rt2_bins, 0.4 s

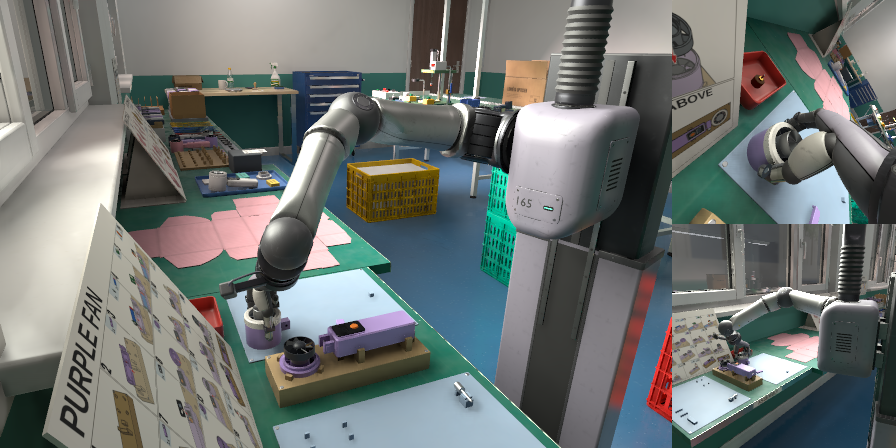R 552 -208 32, 0 0 -100, -24 -97 0, 51, tips 13 8 105, 20 72 105, 5 72 105, -8 34 54. Base. Camera 878 379 448, -59 -73 -35, -78 63 1

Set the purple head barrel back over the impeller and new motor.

0 128 129 149 128 128 128 142 129 132 127 128 124 128 128 125 127 128 128 126 128 128 128
